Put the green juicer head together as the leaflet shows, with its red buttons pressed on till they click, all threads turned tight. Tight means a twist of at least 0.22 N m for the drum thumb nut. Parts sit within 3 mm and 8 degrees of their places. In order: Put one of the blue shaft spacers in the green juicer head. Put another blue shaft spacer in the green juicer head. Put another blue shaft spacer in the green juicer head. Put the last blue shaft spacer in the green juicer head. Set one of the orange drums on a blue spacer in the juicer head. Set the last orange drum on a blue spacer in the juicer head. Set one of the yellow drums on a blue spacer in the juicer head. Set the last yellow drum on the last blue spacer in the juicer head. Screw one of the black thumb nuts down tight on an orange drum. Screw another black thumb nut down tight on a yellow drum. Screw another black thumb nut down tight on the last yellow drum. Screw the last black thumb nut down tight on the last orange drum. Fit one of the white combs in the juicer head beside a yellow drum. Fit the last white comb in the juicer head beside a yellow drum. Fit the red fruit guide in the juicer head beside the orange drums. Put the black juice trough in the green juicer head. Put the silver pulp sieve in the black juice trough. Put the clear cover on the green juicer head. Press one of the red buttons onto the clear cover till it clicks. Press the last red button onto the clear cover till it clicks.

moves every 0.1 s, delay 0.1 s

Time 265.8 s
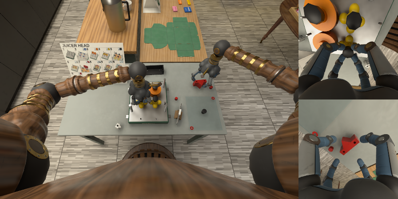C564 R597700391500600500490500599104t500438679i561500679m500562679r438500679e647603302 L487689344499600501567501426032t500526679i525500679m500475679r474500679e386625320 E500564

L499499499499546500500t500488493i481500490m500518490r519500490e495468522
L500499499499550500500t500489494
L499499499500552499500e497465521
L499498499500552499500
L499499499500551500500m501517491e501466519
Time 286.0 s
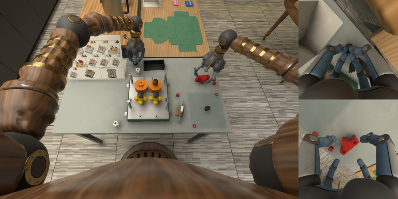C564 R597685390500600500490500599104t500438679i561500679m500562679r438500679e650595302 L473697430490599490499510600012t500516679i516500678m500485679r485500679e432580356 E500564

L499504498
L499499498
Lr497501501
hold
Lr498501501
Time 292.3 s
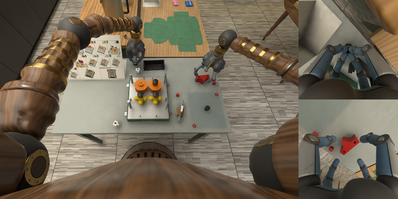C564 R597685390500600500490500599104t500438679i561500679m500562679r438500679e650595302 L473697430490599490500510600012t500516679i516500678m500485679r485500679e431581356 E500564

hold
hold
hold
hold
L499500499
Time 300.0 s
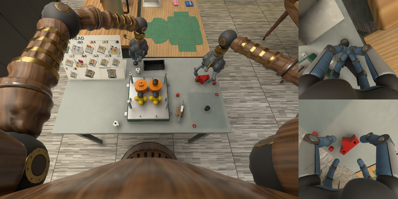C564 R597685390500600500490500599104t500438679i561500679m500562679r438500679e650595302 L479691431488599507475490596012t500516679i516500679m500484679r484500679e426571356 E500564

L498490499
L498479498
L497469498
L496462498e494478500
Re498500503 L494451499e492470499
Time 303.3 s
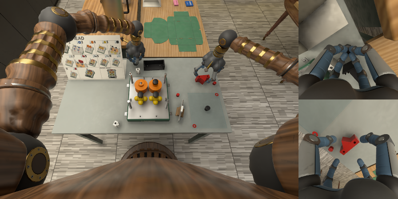C564 R597685390500600500490500599104t500438679i561500679m500562679r438500679e650595302 L473697430489599507475490596012t500516679i516500679m500485679r484500679e422574355 E500564

L499504499
L499499498r500501500
hold
Lm500499500
hold
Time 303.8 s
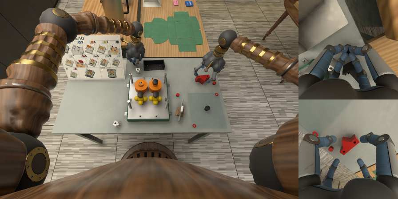C564 R597685390500600500490500599104t500438679i561500679m500562679r438500679e650595302 L473697430489599507475490596012t500516679i516500679m500485679r484500679e422574355 E500564

hold
hold
L499500499r500499500
L499501500
L501501500
L504501500
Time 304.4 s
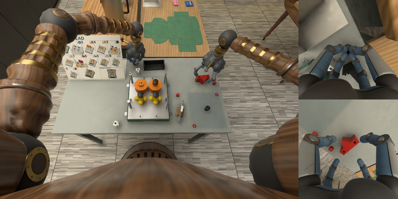C564 R597685390500600500490500599104t500438679i561500679m500562679r438500679e650595302 L473697430489599507475490596012t500516679i516500679m500485678r485500678e423575356 E500564

L507500501r499500501
L509500501m499499501
L509500500
L506499500
L503496499
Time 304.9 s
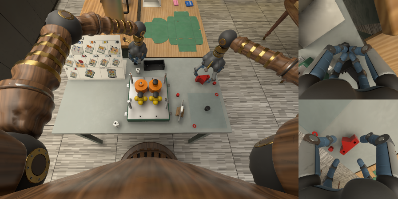C564 R597685390500600500490500599104t500438679i561500679m500562679r438500679e650595302 L478698431488599507475490596013t500516679i516500679m500484679r484500679e426576356 E500564

L500491499
L499485499
L499482499e502491502
L499487499
hold
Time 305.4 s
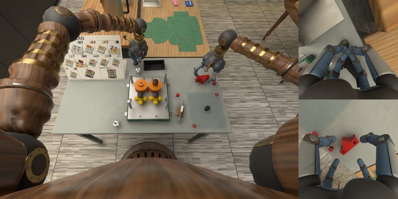C564 R597685390500600500490500599104t500438679i561500679m500562679r438500679e650595302 L478691431489599508475490596013t500516679i516500679m500484679r484500679e425571356 E500564

hold
hold
L498490499
L498480498
L497469498
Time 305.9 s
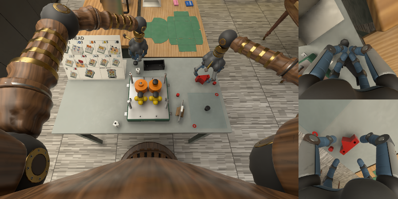C564 R597685390500600500490500599104t500438679i561500679m500562679r438500679e650595302 L478689431488599507475490596013t500516679i516500679m500484679r484500679e423569356 E500564

L496461498e495477501
Re497501504 L494451498e494470500
L493444498499500501500e491467497
L493441497e492469497
L493446497e492473496
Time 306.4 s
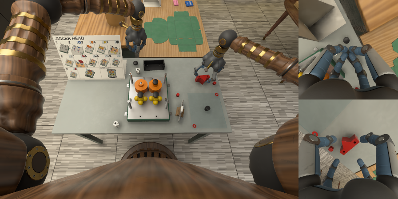C564 R597685390500600500490500599104t500438679i561500679m500562679r438500679e650595302 L476664430488599508475489596013t500516679i516500679m500484679r484500679e416550355 E500564

L493474498
L494507498
L496537498e509526505
L498552499e512534505
L500556499500501500500e514539505
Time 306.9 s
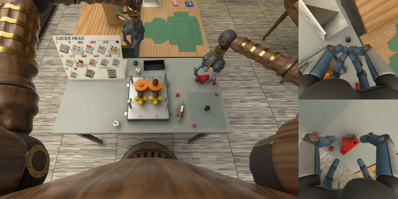C564 R597686390500600500490500599104t500438679i561500679m500562679r438500679e650595302 L473667430488599506475491596013t500516679i516500679m500484679r484500679e416555355 E500564

L499553498e514540503
L499545498e512535501
L499535499e510528499
L500526498e510524500
L499515499e508516500
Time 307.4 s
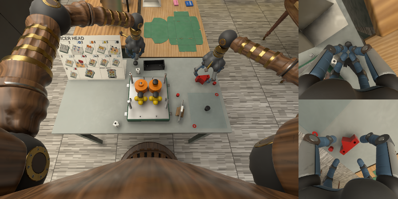C564 R597685390500600500490500599104t500438679i561500679m500562679r438500679e650595302 L473690430488599506476491597013t500516679i516500679m500484679r484500679e421570356 E500564

L499507499e506509500
hold
L499499498
hold
hold
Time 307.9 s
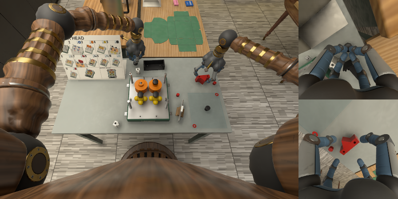C564 R597685390500600500490500599104t500438679i561500679m500562679r438500679e650595302 L473692430488599507476490597013t500516679i516500679m500484679r484500679e421571356 E500564

hold
L499500499
L499503499
L499505499501499500500
L499505498
L499504498
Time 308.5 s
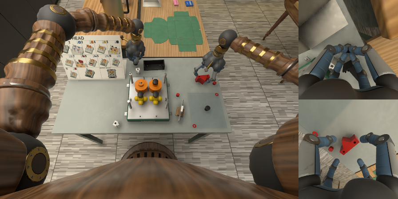C564 R597685390500600500490500599104t500438679i561500679m500562679r438500679e650595302 L473694430487599507475490596013t500516679i516500679m500484679r484500679e422572356 E500564

L499504499
L499505499
L500505499
L499504499
L499504499
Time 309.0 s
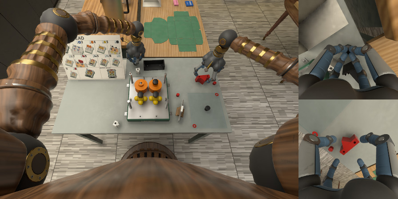C564 R597685390500600500490500599104t500438679i561500679m500562679r438500679e650595302 L473697430488599507475490596013t500516679i516500679m500484679r484500679e423575355 E500564

L499499499
hold
hold
hold
L499499498
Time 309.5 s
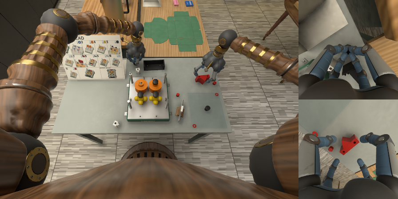C564 R597685390500600500490500599104t500438679i561500679m500562679r438500679e650595302 L473697430488599507475490596013t500516679i516500679m500484679r484500679e423575355 E500564

hold
Lr500500499
L499500499
L499501499
L500501499
L502501499r500500501
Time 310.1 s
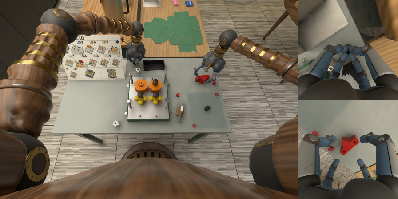C564 R597685390500600500490500599104t500438679i561500679m500562679r438500679e650595302 L473697430487599507475490596012t500516679i516500679m500485679r485500678e423575356 E500564

L506500499
L510500498
L510500498
L507499499
L503496499
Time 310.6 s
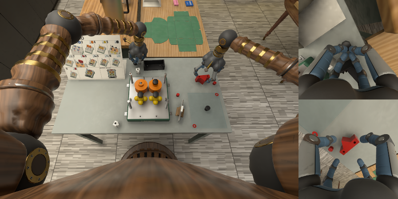C564 R597685390500600500490500599104t500438679i561500679m500562679r438500679e650595302 L478697430487599507475490596012t500516679i516500679m500484679r484500679e426576356 E500564

L501493498
L499487499
L499482499e500491501
L499485499e502491501
L499492499e503498500
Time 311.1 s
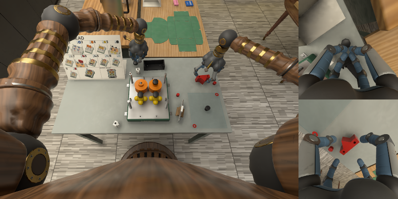C564 R597685390500600500490500599104t500438679i561500679m500562679r438500679e650595302 L478691430488599508475489596012t500516679i516500679m500484679r485500679e425571356 E500564

hold
hold
L499498499
L500490499
L499480499
L498467499
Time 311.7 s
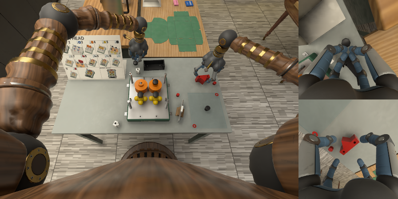C564 R597685390500600500490500599104t500438679i561500679m500562679r438500679e650595302 L478688430488599507475490596012t500516679i516500679m500484679r484500679e423568356 E500564

L498458498498501499500e494479500
L497449499496504499500e494475500
L494442500495507499500e494474499
L492441501492509498500e498476499
L490447501490511498500
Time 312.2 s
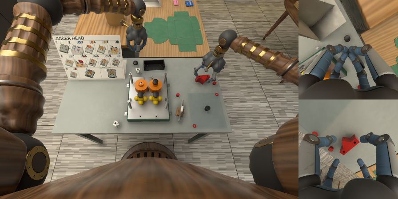C564 R597685390500600500490500599104t500438679i561500679m500562679r438500679e650595302 L476659430490599501484497599012t500516679i516500679m500484679r485500679e417552355 E500564

L490473501489512499500
L491504501490512500500
L495535500494507500500
L498554499498502500500e518538503
L499561498e519539501
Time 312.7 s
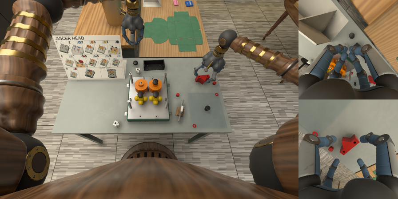C564 R597685390500600500490500599104t500438679i561500679m500562679r438500679e650595302 L473662430490599489499511599012t500516679i516500679m500484679r485500679e422562356 E500564

L499558498e520541500
L499549498e518538498
L499539498e517530498
L499527498
L499517498
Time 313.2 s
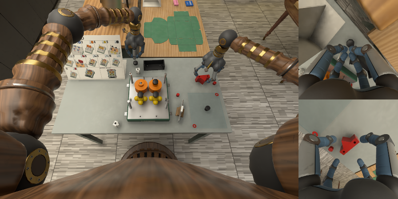C564 R597685390500600500490500599104t500438679i561500679m500562679r438500679e650595302 L473689430490599489500511599012t500516679i516500679m500484679r485500679e429578356 E500564

L498507499
L499502498
hold
hold
hold
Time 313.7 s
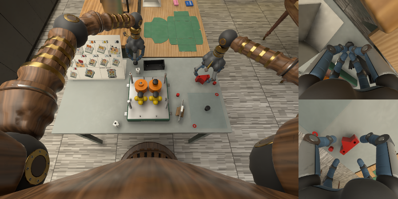C564 R597685390500600500490500599104t500438679i561500679m500562679r438500679e650595302 L473692430490599490500510599012t500516679i516500679m500484679r485500679e429579356 E500564

hold
L499500499
L499502499
L499504499
L499505499501500500500
L499505498
L499504498
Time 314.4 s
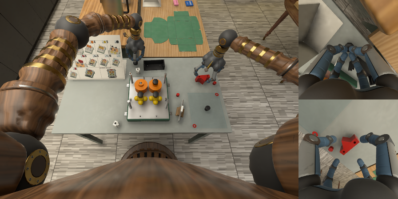C564 R597685390500600500490500599104t500438679i561500679m500562679r438500679e650595302 L473695431490599490500510600012t500516679i516500679m500484679r485500679e430581355 E500564

L499504499
L500504498
L500505498
L499505499
L499499498
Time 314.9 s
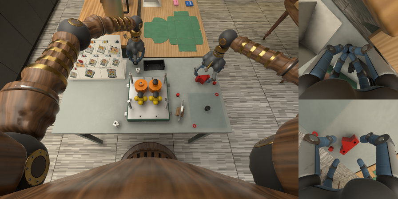C564 R597685390500600500490500599104t500438679i561500679m500562679r438500679e650595302 L473697431490599490500510600012t500516679i516500679m500484679r486499678e432583355 E500564

L498498498r497501501
hold
hold
hold
hold
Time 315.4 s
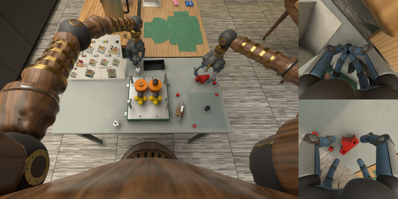C564 R597685390500600500490500599104t500438679i561500679m500562679r438500679e650595302 L473697431490599490500510600012t500516679i516500679m500484679r484500679e431583355 E500564

L498500498
L499501499r499501501
L500501499r499501501
L502501500
L504501501
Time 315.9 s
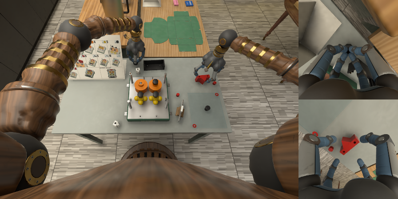C564 R597685390500600500490500599104t500438679i561500679m500562679r438500679e650595302 L473697431490599490500510600012t500516679i516500679m500484679r485500678e432584355 E500564

L506500501
L507500502r498501501
L507499502r499500500
L505499501r500499500
L503498500
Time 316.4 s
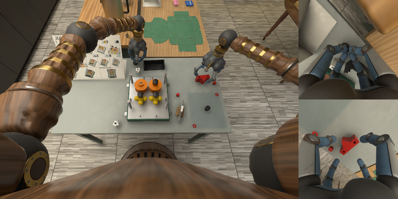C564 R597685390500600500490500599104t500438679i561500679m500562679r438500679e650595302 L477698433490599490500510600012t500516679i516500679m500484679r483500679e438586355 E500564

L501495499
L500490498
L499484498
L499482498
L499488498
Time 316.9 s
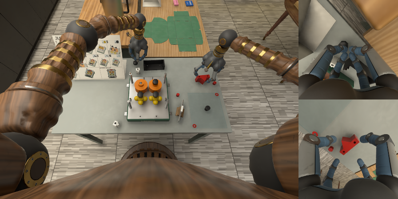C564 R597685390500600500490500599104t500438679i561500679m500562679r438500679e650595302 L478693433490599490500510600012t500516679i516500679m500484679r484500679e436582355 E500564

L499495499
hold
hold
L498490498
L497479497e497487502
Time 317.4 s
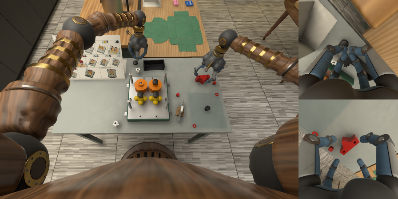C564 R597685390500600500490500599104t500438679i561500679m500562679r438500679e650595302 L478691433490599490500510600012t500516679i516500679m500484679r484500679e435580356 E500564

L496467497e493478503
L497458497e492476503
L495448497e490472503
L495442496e488468501
L493439496e488468500
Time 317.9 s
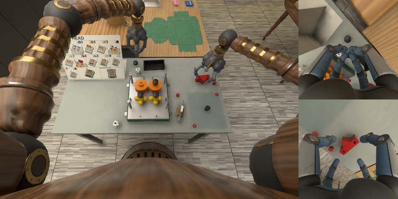C564 R597685390500600500490500599104t500438679i561500679m500562679r438500679e650595302 L476669432490599491500509600012t500516679i516500679m500484679r484500679e425563357 E500564

L493444496e492472499
L492473495
L492507495
L494536497
L497554498e514538503
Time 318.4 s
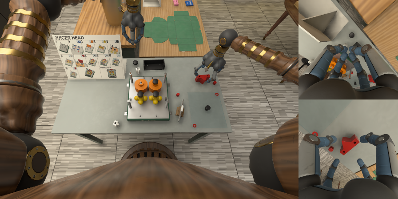C564 R597684391500600500490500599104t500438679i561500679m500562679r438500679e650595302 L473658431490599490500510600012t500516679i516500679m500484679r484500679e420558356 E500564

L499560499e520539502
L500556499e520539500
L499547498e518535499
L499538498e517529498
L498526498e514522499
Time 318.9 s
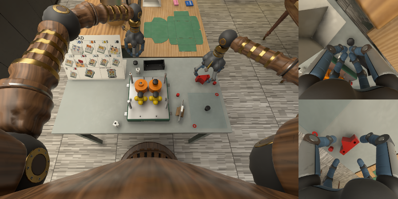C564 R597685390500600500490500599104t500438679i561500679m500562679r438500679e650595302 L473687430490599490499510599012t500516679i516500679m500484679r484500679e427576356 E500564

L499517498e512515499
L499507499e508511499
Le507506500
hold
hold
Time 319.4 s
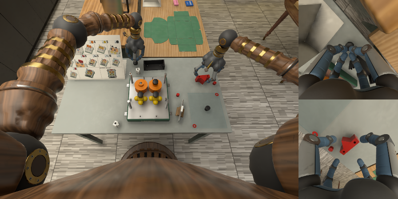C564 R597685390500600500490500599104t500438679i561500679m500562679r438500679e650595302 L473692430490599490500510600012t500516679i516500679m500484679r484500679e429579355 E500564

hold
hold
L499500499
L499502499
L500504498
L500505498
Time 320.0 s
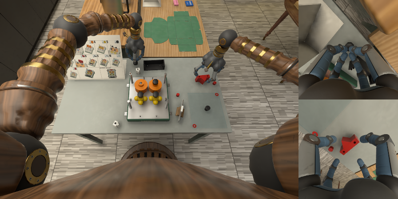C564 R597685390500600500490500599104t500438679i561500679m500562679r438500679e650595302 L473693430490599490500510600012t500516679i516500679m500484679r484500679e429580355 E500564

L499505499
L499504499
L499504498
L499505498
L499505499
